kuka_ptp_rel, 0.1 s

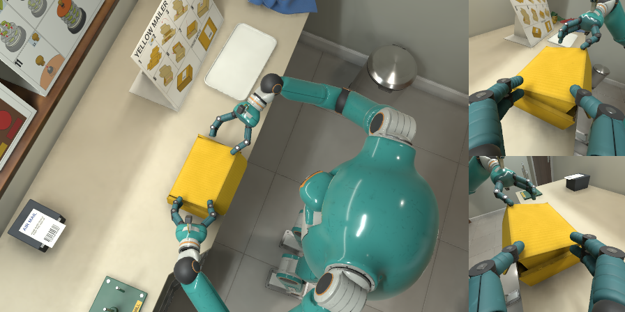R joints 26 36 -7 113 83 -67 56, 462 -103 942, 31 85 -43, 92 -38 -8, 72, tips 0 -45 145, 12 44 147, -12 45 147. L joints 28 45 -11 110 93 -61 52, 467 121 942, 28 -86 -44, -93 -34 9, 73, tips 0 46 146, 12 -45 147, -12 -45 147. Torso joints 472. Base. Camera 337 452 2390, 5 -34 -94, -92 -38 9

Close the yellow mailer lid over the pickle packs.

R: PTP_REL {A1 -0.23, A2 0.06, A3 -0.36, A4 0.36, A5 -0.74, A6 0.34, A7 -1.56}
R: GRIP(72.9)
L: PTP_REL {A1 -0.23, A2 0.10, A3 -0.26, A4 0.60, A5 -0.96, A6 0.29, A7 -1.22}
L: GRIP(72.7)
